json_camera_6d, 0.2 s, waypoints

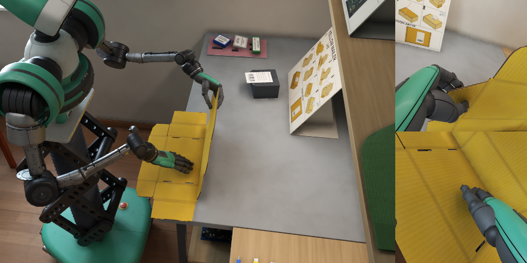R -128 156 1571, -8 74 67, 92 -21 34, 32, tips 55 104 75, 27 144 96, 5 157 97, -18 145 97, -39 122 87. L 56 -97 1591, 1 99 -17, -99 -2 -15, 4, tips 15 -41 123, 21 -65 124, 4 -55 126, -12 -56 122, -27 -60 109. Base. Camera 2000, -1 -72 -70
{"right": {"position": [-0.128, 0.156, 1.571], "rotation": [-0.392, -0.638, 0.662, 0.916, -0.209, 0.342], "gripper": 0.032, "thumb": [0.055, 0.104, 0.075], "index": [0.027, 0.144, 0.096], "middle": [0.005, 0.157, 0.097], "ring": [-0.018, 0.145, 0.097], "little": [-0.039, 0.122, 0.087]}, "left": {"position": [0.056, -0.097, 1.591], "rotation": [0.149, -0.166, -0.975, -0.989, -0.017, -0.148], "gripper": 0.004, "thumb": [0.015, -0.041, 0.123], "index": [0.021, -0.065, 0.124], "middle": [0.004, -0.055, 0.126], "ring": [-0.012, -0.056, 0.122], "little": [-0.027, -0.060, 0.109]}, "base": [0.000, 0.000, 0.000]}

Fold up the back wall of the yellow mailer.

{"right": {"position": [-0.127, 0.172, 1.571], "rotation": [-0.468, -0.618, 0.631, 0.881, -0.271, 0.388], "gripper": 0.017, "thumb": [0.056, 0.103, 0.075], "index": [0.027, 0.144, 0.095], "middle": [0.001, 0.147, 0.108], "ring": [-0.018, 0.145, 0.097], "little": [-0.040, 0.123, 0.085]}, "left": {"position": [0.010, -0.097, 1.601], "rotation": [-0.042, 0.051, -0.998, -0.992, 0.118, 0.048], "gripper": 0.000, "thumb": [0.015, -0.044, 0.122], "index": [0.021, -0.065, 0.124], "middle": [0.004, -0.050, 0.124], "ring": [-0.012, -0.053, 0.121], "little": [-0.027, -0.060, 0.109]}, "base": [0.000, 0.000, 0.000]}
